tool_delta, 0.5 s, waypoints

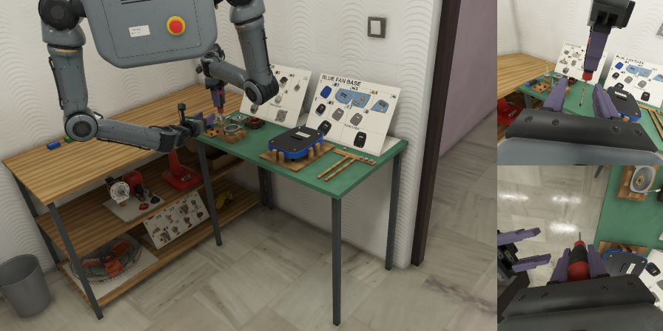R -193 630 1613, 0 100 0, 46 0 89, 30. L -247 659 1548, 45 6 89, 89 0 -45, 50. Base. Camera 933, -6 51 86, 99 11 0

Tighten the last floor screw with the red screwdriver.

R520495497500501498470 L500500499 B500500500
